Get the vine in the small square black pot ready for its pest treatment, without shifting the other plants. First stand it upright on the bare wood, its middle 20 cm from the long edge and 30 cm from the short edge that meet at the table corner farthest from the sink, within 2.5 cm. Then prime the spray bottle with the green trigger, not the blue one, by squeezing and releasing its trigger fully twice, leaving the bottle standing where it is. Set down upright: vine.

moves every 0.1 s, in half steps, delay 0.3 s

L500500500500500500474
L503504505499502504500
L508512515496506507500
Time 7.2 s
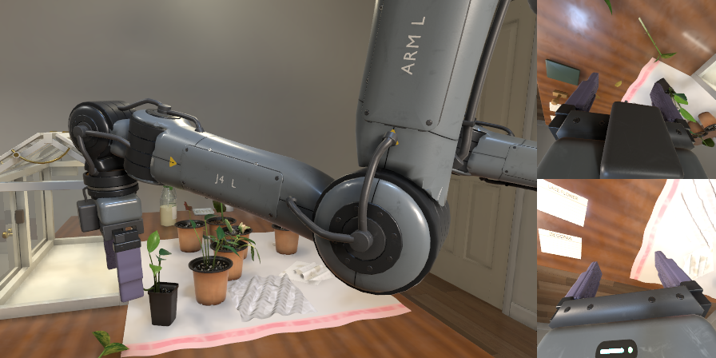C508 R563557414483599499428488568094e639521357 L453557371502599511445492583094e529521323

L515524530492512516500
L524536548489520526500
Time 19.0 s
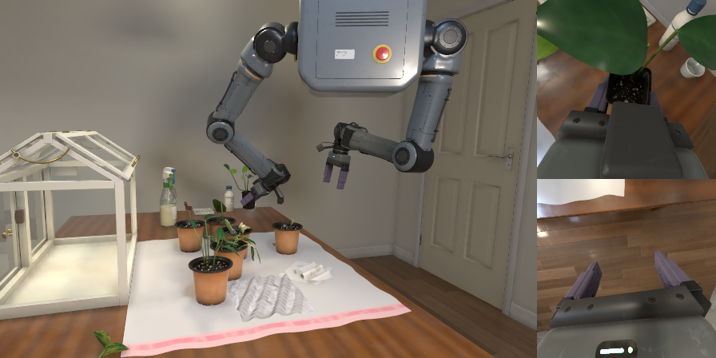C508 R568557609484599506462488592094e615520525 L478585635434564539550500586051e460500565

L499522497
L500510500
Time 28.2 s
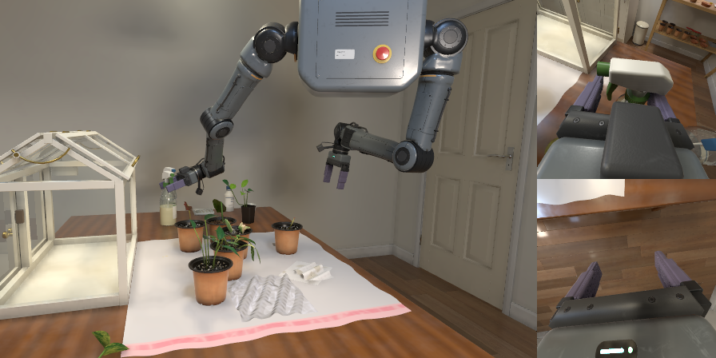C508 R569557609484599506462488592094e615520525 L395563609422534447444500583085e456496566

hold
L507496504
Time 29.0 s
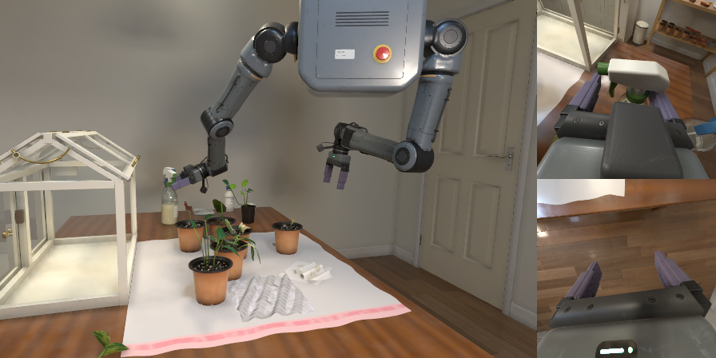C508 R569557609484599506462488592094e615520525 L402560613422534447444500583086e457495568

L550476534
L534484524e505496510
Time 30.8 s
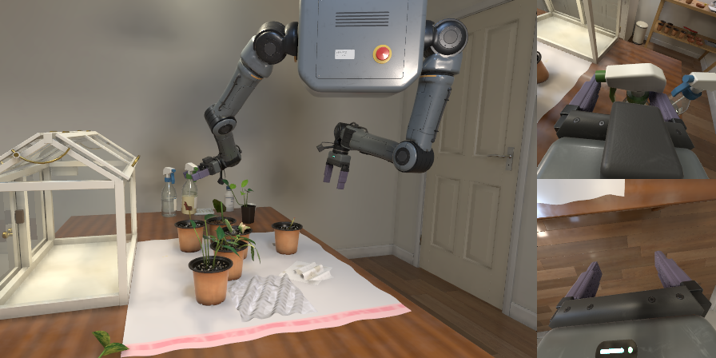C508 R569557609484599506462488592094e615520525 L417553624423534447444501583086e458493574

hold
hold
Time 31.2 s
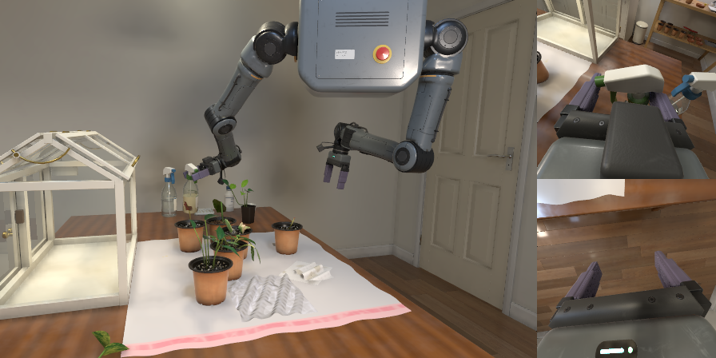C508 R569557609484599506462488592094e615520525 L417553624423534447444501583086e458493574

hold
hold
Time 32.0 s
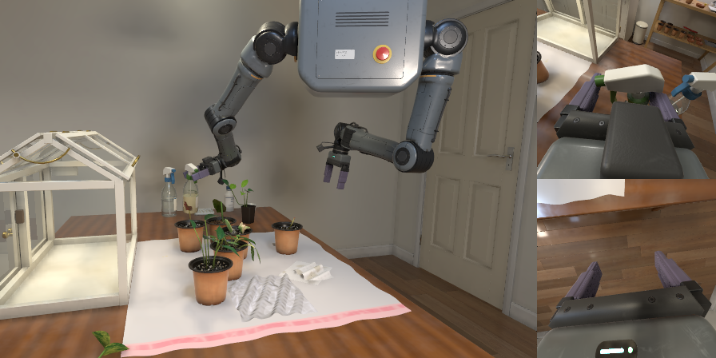C508 R569557609484599506462488592094e615520525 L417553624423534447444501583086e458493574

hold
hold
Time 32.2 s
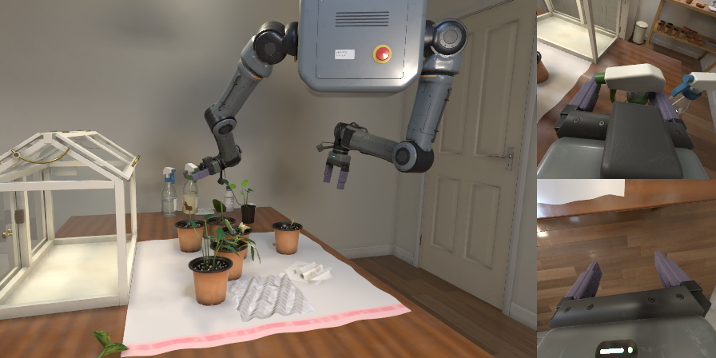C508 R569557609484599506462488592094e615520525 L417553624423534447444501583086e458493574

hold
hold
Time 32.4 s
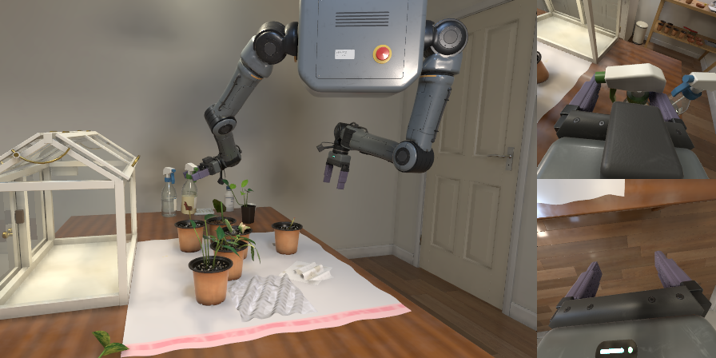C508 R569557609484599506462488592094e615520525 L417553624423534447444501583086e458493574

hold
hold
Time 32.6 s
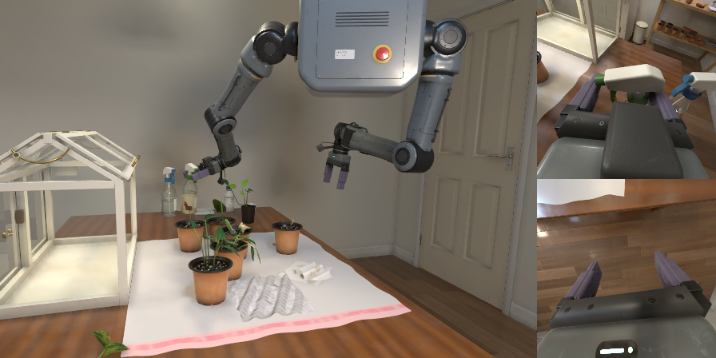C508 R569557609484599506462488592094e615520525 L417553624423534447444501583086e458493574

hold
hold
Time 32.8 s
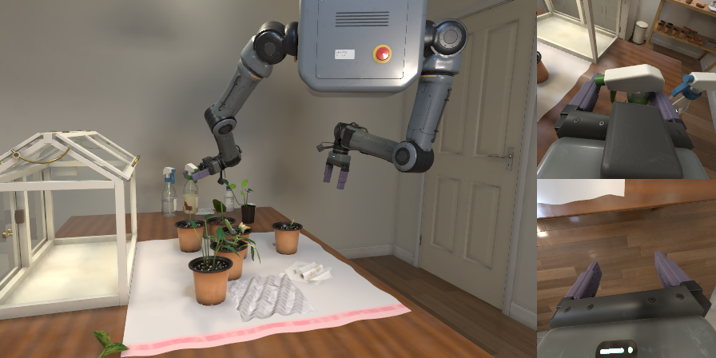C508 R569557609484599506462488592094e615520525 L417553624423534447444501583086e458493574

hold
hold
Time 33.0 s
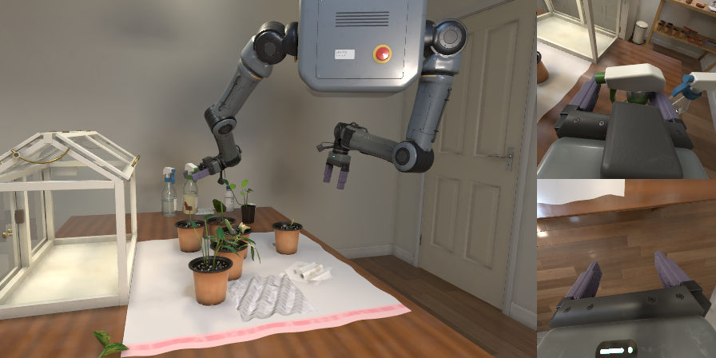C508 R569557609484599506462488592094e615520525 L417553624423534447444501583086e458493574

hold
hold
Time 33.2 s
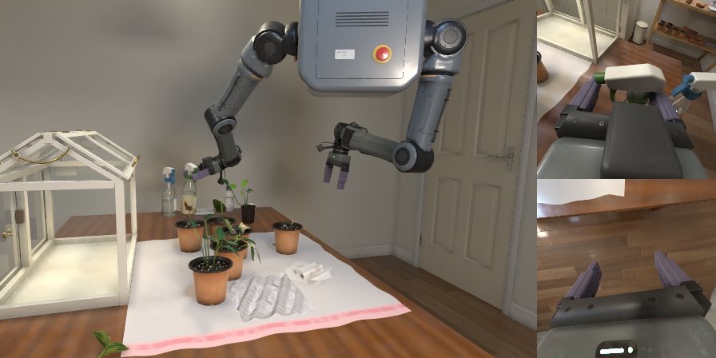C508 R569557609484599506462488592094e615520525 L417553624423534447444501583086e458493574

hold
hold
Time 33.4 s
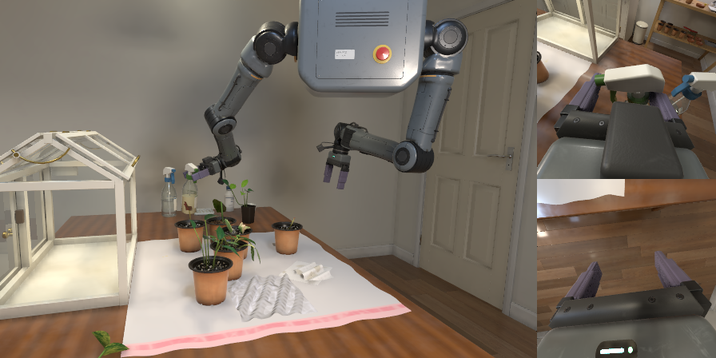C508 R569557609484599506462488592094e615520525 L417553624423534447444501583086e458493574

hold
hold
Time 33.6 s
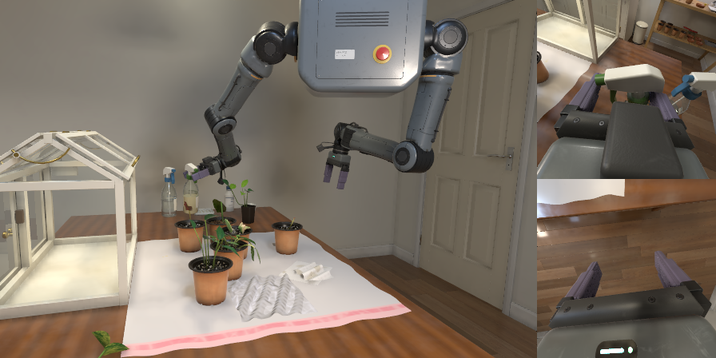C508 R569557609484599506462488592094e615520525 L417553624423534447444501583086e458493574

hold
hold
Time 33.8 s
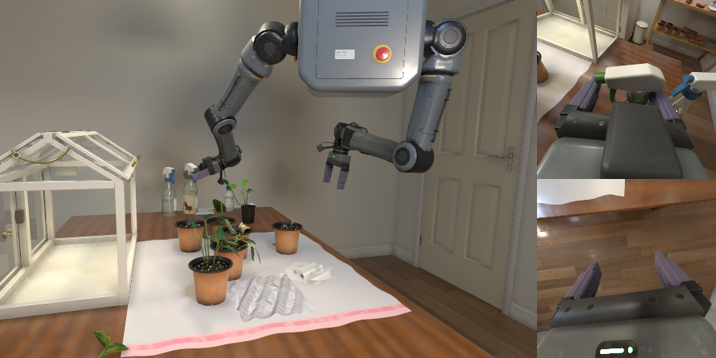C508 R569557609484599506462488592094e615520525 L417553624423534447444501583086e458493574

hold
hold
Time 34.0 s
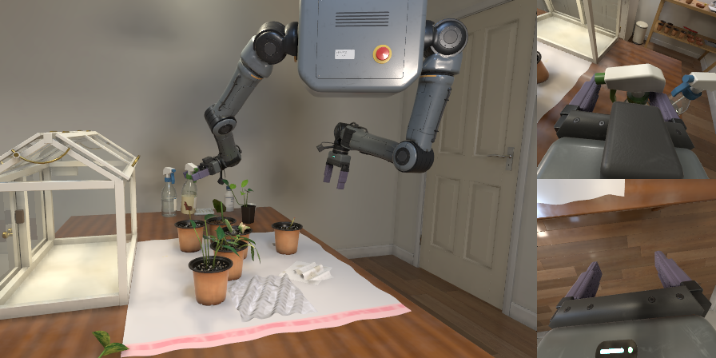C508 R569557609484599506462488592094e615520525 L417553624423534447444501583086e458493574

hold
hold
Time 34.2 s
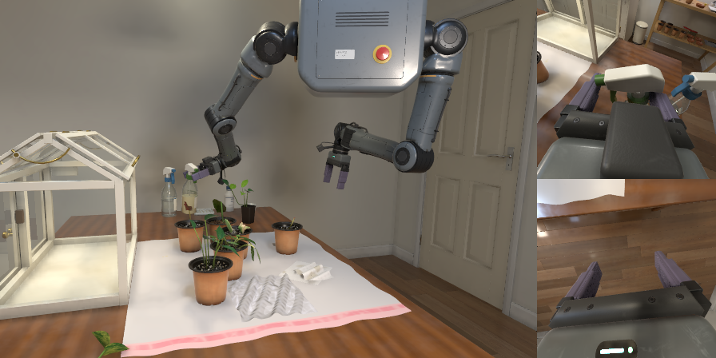C508 R569557609484599506462488592094e615520525 L417553624423534447444501583086e458493574

hold
hold
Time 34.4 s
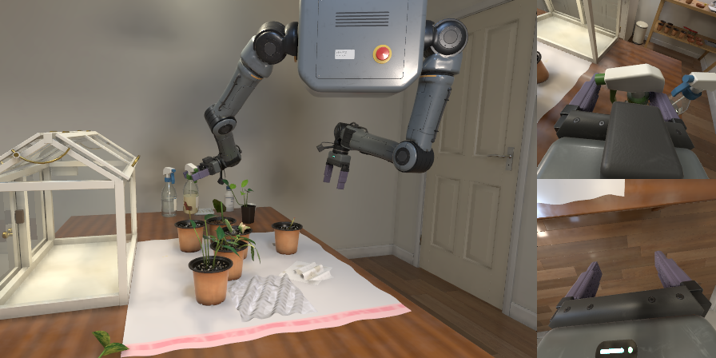C508 R569557609484599506462488592094e615520525 L417553624423534447444501583086e458493574

hold
hold
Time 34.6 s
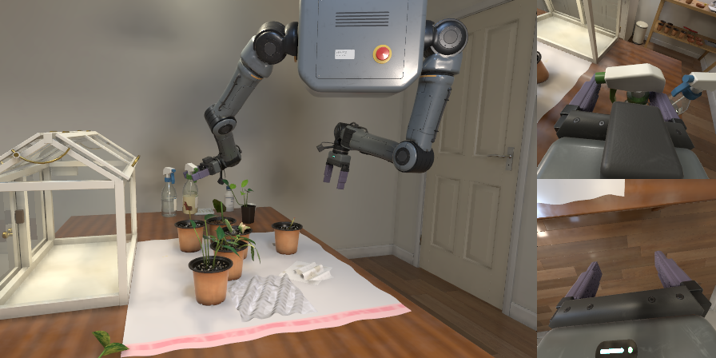C508 R569557609484599506462488592094e615520525 L417553624423534447444501583086e458493574

hold
hold
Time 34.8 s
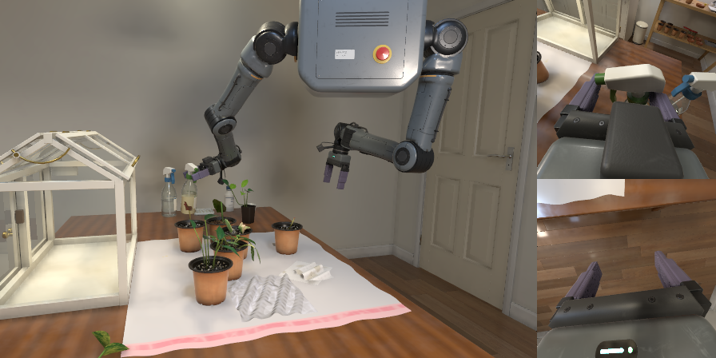C508 R569557609484599506462488592094e615520525 L417553624423534447444501583086e458493574

hold
hold
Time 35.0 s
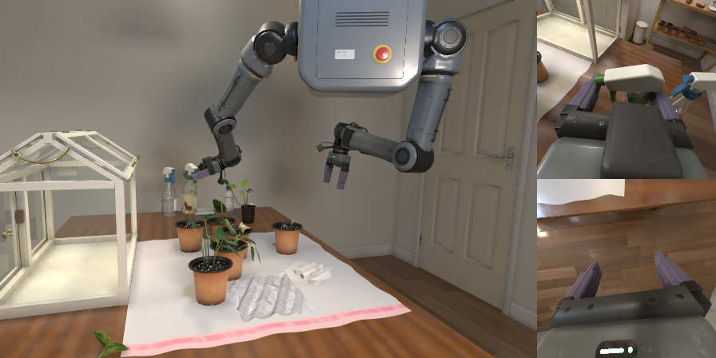C508 R569557609484599506462488592094e615520525 L417553624423534447444501583086e458493574

hold
hold
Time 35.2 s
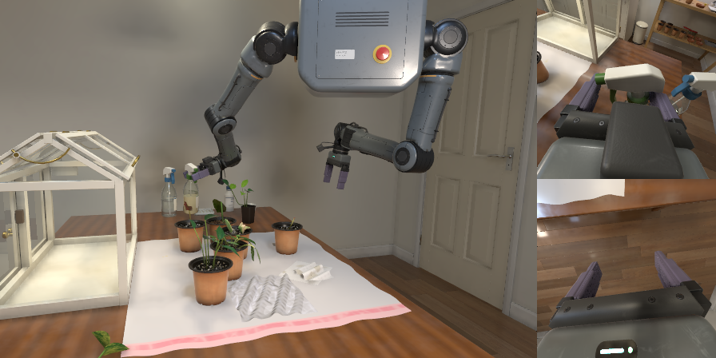C508 R569557609484599506462488592094e615520525 L417553624423534447444501583086e458493574

hold
hold
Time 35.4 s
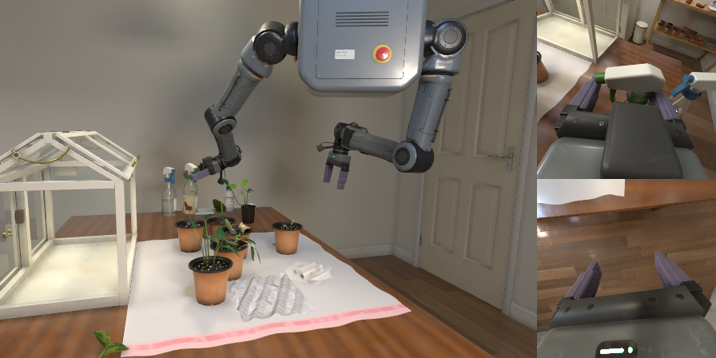C508 R569557609484599506462488592094e615520525 L417553624423534447444501583086e458493574

hold
hold
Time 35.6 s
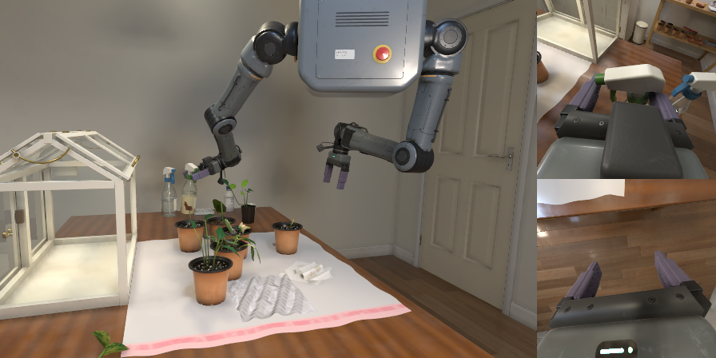C508 R569557609484599506462488592094e615520525 L417553624423534447444501583086e458493574

hold
hold
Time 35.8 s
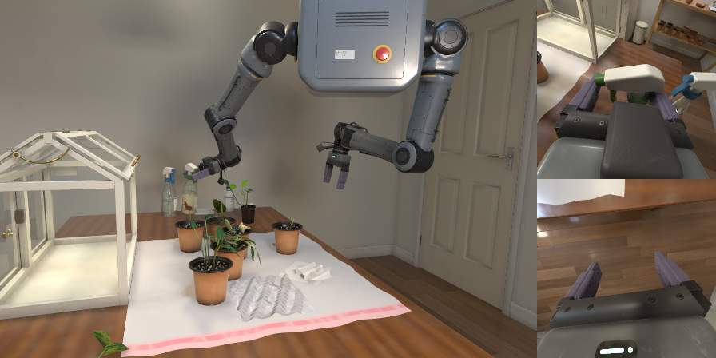C508 R569557609484599506462488592094e615520525 L417553624423534447444501583086e458493574

hold
hold
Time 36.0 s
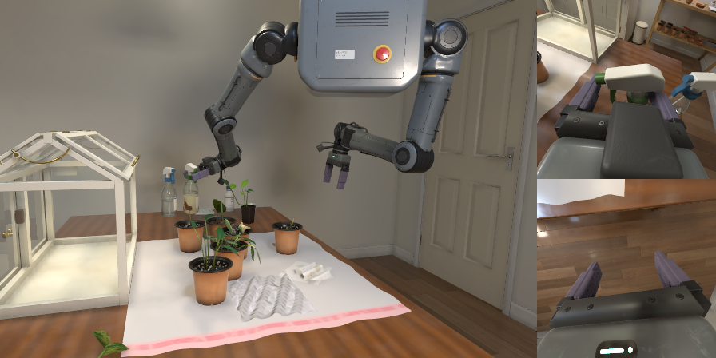C508 R569557609484599506462488592094e615520525 L417553624423534447444501583086e458493574

hold
hold
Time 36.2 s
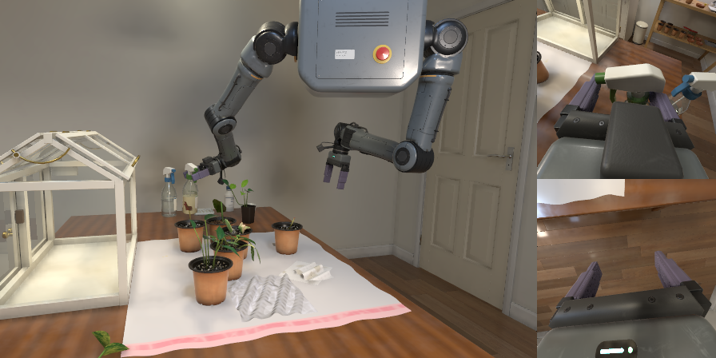C508 R569557609484599506462488592094e615520525 L417553624423534447444501583086e458493574

hold
hold
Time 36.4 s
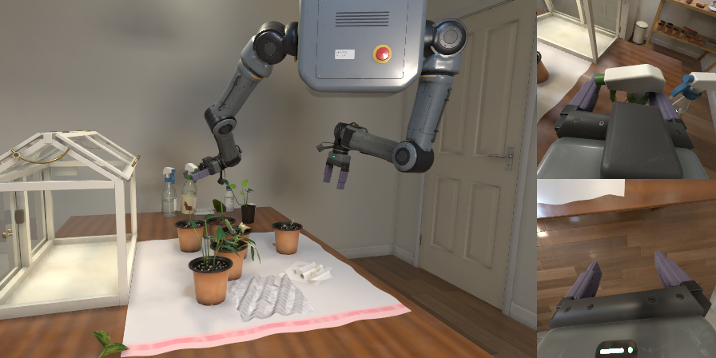C508 R569557609484599506462488592094e615520525 L417553624423534447444501583086e458493574

hold
hold
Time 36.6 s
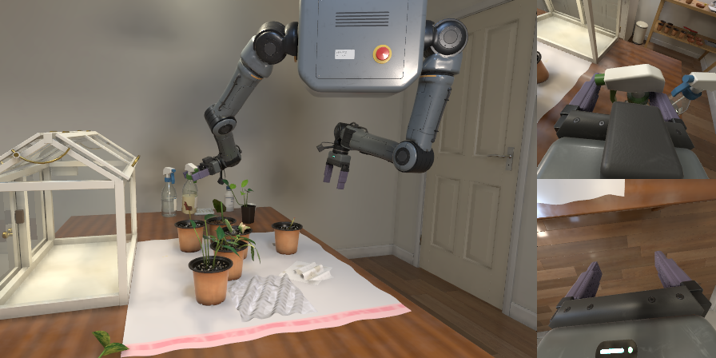C508 R569557609484599506462488592094e615520525 L417553624423534447444501583086e458493574

hold
hold
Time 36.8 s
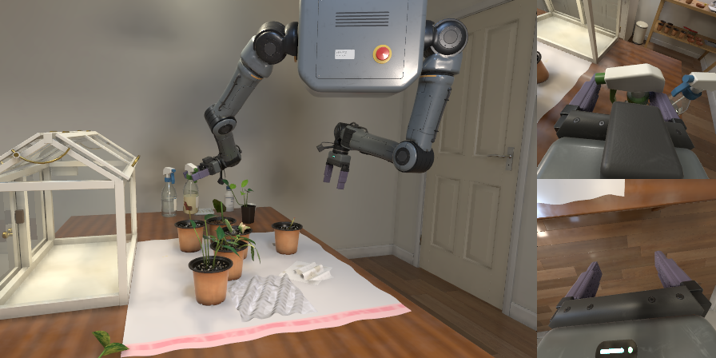C508 R569557609484599506462488592094e615520525 L417553624423534447444501583086e458493574

hold
hold
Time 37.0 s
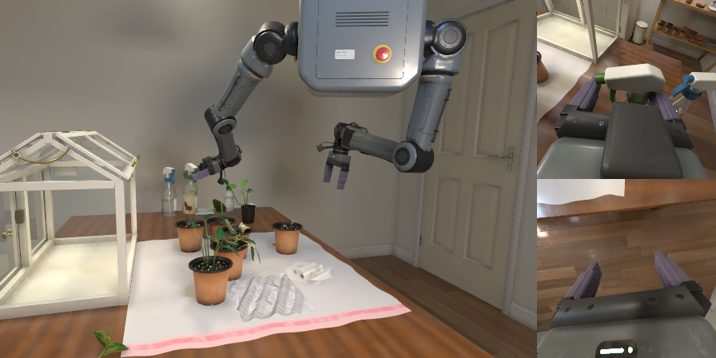C508 R569557609484599506462488592094e615520525 L417553624423534447444501583086e458493574

hold
hold
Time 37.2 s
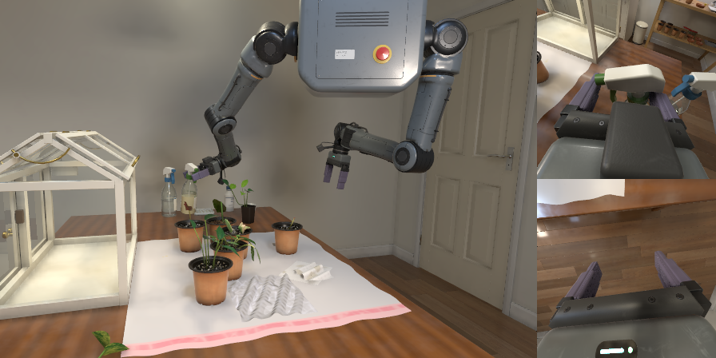C508 R569557609484599506462488592094e615520525 L417553624423534447444501583086e458493574

hold
hold
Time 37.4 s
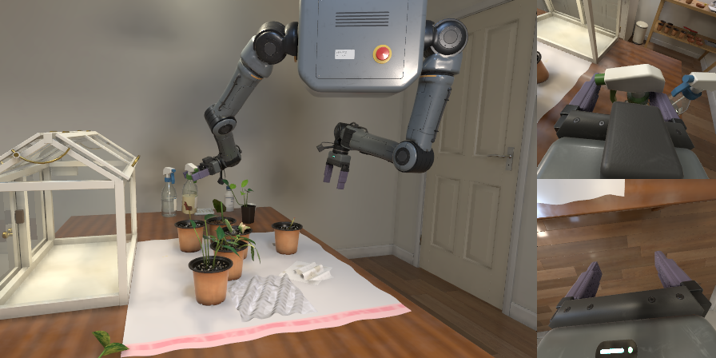C508 R569557609484599506462488592094e615520525 L417553624423534447444501583086e458493574

hold
hold
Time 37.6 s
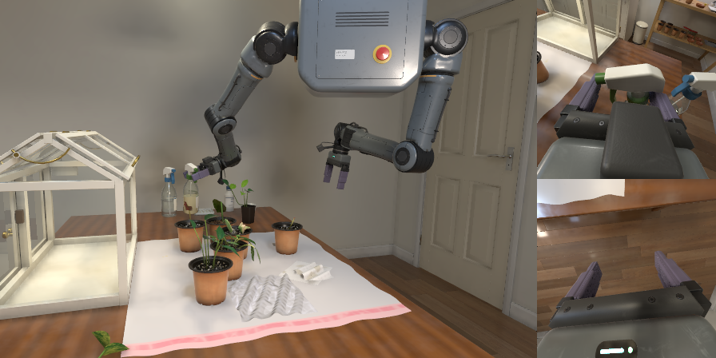C508 R569557609484599506462488592094e615520525 L417553624423534447444501583086e458493574

hold
hold
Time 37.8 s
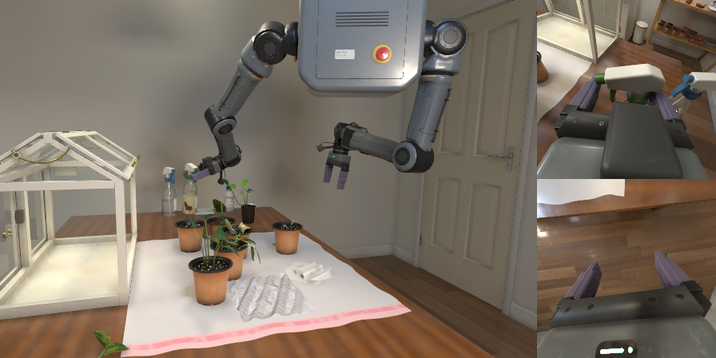C508 R569557609484599506462488592094e615520525 L417553624423534447444501583086e458493574

hold
L498498499
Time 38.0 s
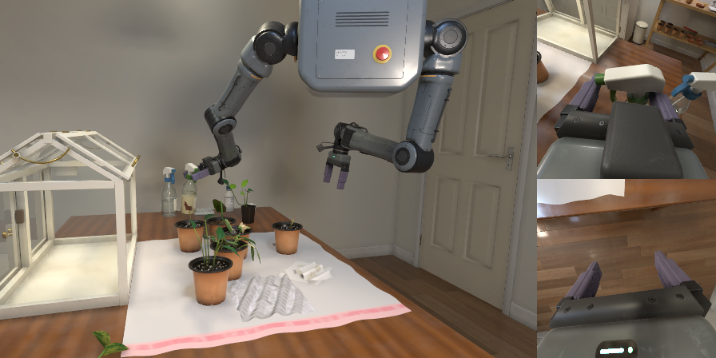C508 R569557609484599506462488592094e615520525 L417553624423534447444501583086e458493574

L497498497
L495500490
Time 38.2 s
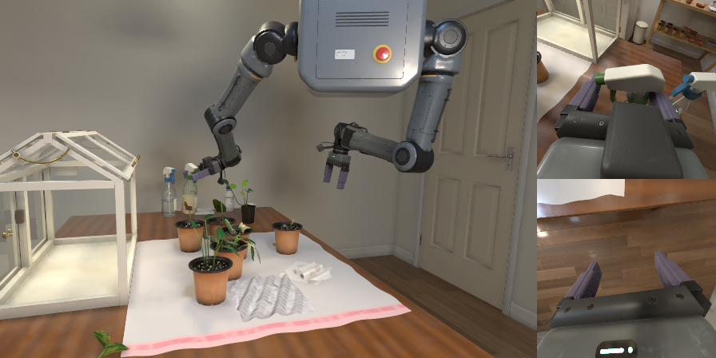C508 R569557609484599506462488592094e615520525 L417553624423534447444501583086e458493574

L492500487e485504476
L489502482e483508469
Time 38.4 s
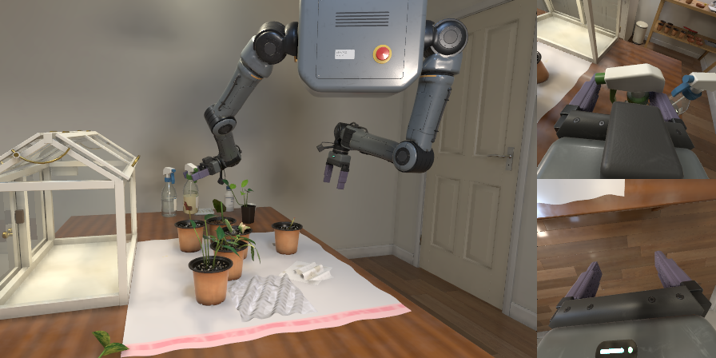C508 R569557609484599506462488592094e615520525 L417553623423534447444501583086e458493573

L486502478e483508469
L484502473e483506469
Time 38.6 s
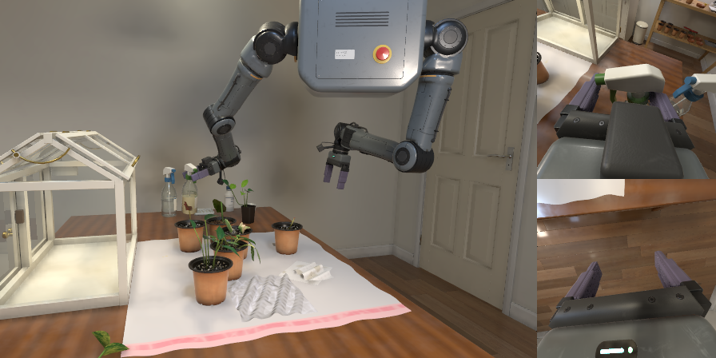C508 R569557609484599506462488592094e615520525 L416553622423534447444501583086e457493572

L482500471
L479502468
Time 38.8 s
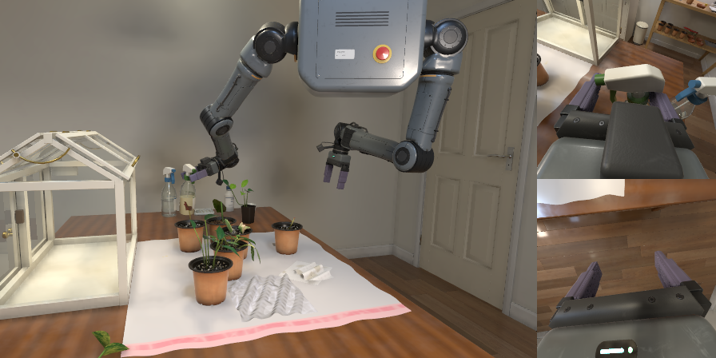C508 R569557609484599506462488592094e615520525 L415554619422534447444501583086e455495567

L481502464
L481502464
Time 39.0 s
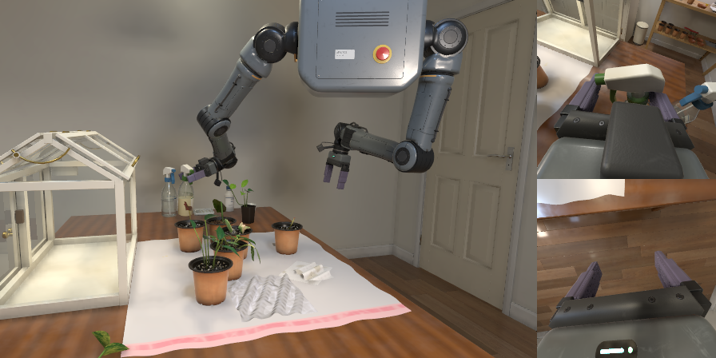C508 R569557609484599506462488592094e615520525 L413554616422534447444501583086e453495564

L481502464
L481502464
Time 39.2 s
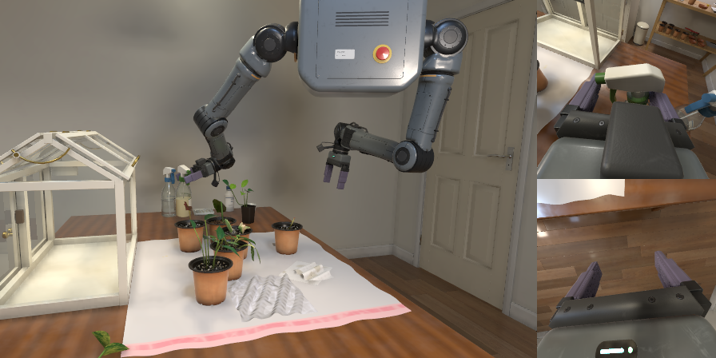C508 R569557609484599506462488592094e615520525 L411554613423534447444500583086e452495562

L480502466
L481504468
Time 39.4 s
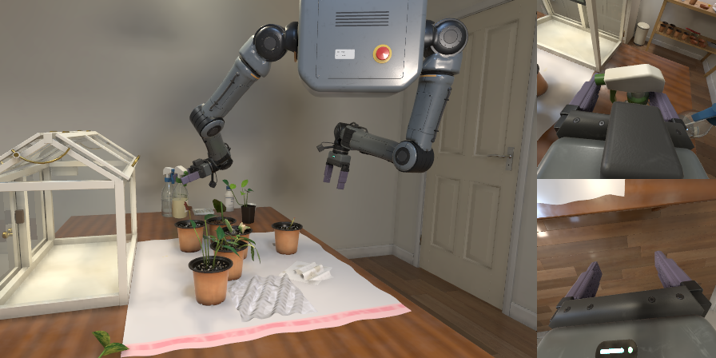C508 R569557609484599506462488592094e615520525 L408555608423534447444501583086e448495556

L482504471
L484504473
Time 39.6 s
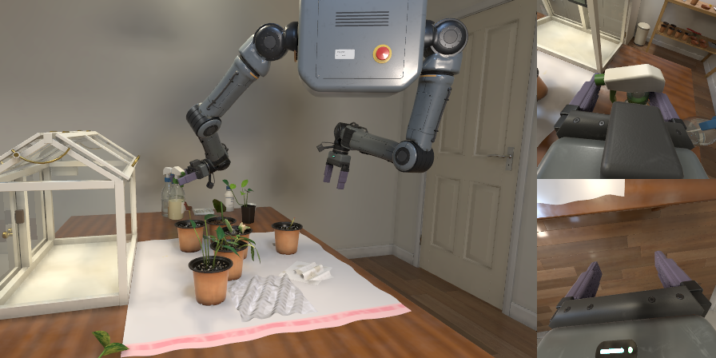C508 R569557609484599506462488592094e615520525 L406555604422534447444501583086e446495553

L486506480
L487508487
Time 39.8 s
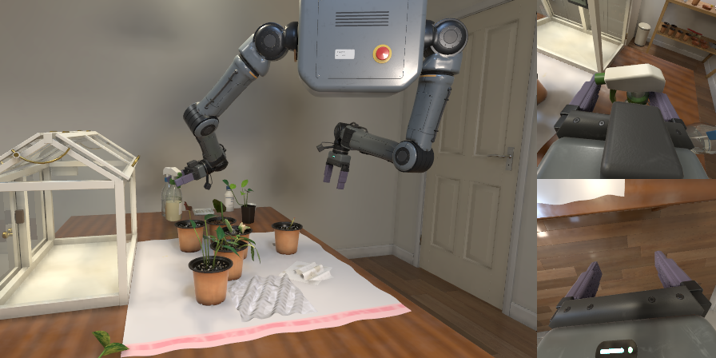C508 R569557609484599506462488592094e615520525 L405556601423534447444501583086e446495551

L490508492
L492508497
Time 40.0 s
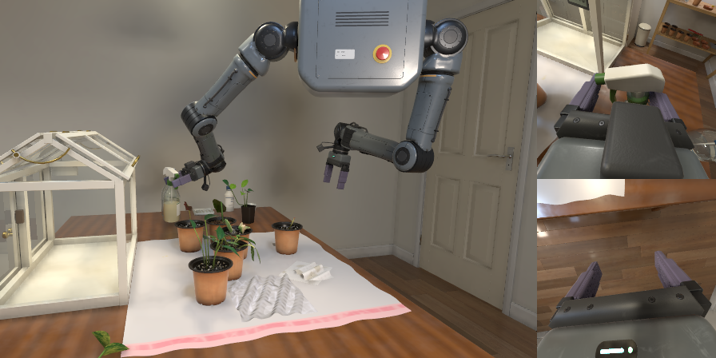C508 R569557609484599506462488592094e615520525 L403557598423534447444501583086e444494548

L492508504
L493508508
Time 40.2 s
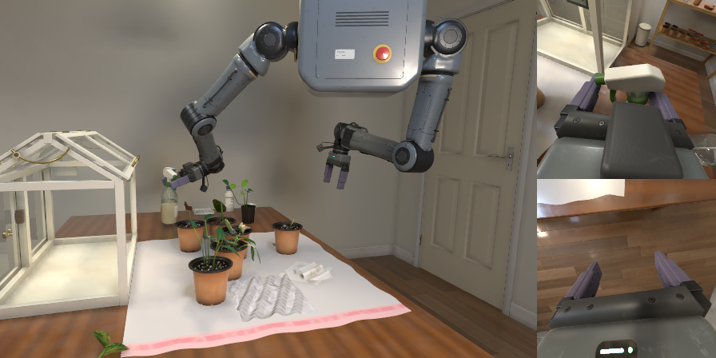C508 R569557609484599506462488592094e615520525 L401558597423534447444501583086e444494547

L494508513
L492508512
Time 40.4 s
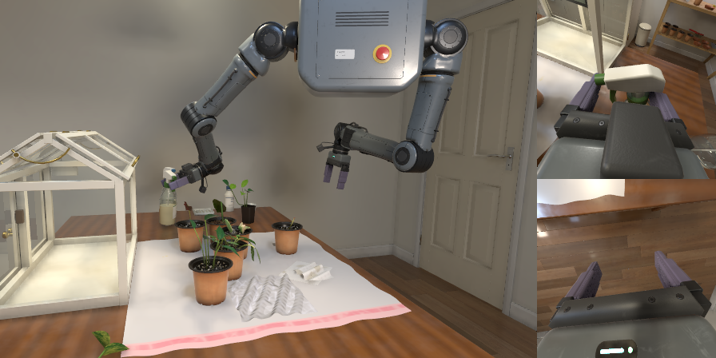C508 R569557609484599506462488592094e615520525 L401559597423534447444501583086e445495548

L491508514
L493508515
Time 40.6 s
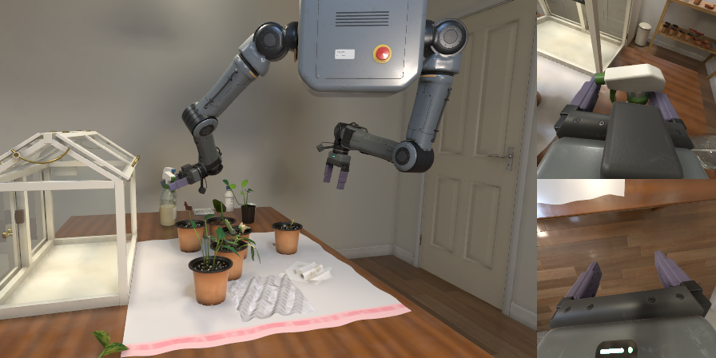C508 R569557609484599506462488592094e615520525 L400560598423534447444501583086e445495549

L495506515
L492506516
